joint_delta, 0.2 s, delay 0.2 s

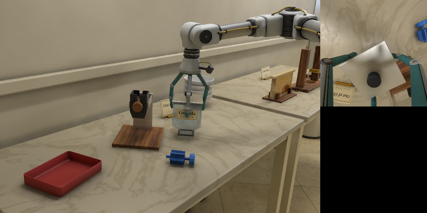R joints 107 52 -105 106 94 -82 -4, 610 -270 112, 0 0 -100, 55 83 0, 115, tips 0 -66 199, 50 30 200, -59 35 200. Torso joints 267. Base. Camera 29 885 526, 50 -81 -30, -85 -53 4

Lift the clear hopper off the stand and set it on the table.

R503500503501503496501503t500498500i501500500m499500500
